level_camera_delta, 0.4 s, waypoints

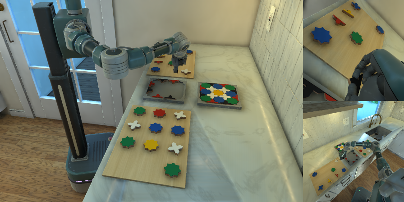R 120 555 1071, 0 100 0, 12 0 99, 4, tips 18 33 106, 18 60 108, 7 44 63, -10 41 57, -22 41 52. Base. Camera 610, -1 57 82, 100 1 0

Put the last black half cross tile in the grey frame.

R520513421500506500496t500506498i501494497m500501500r499502499l500500500 B500500500
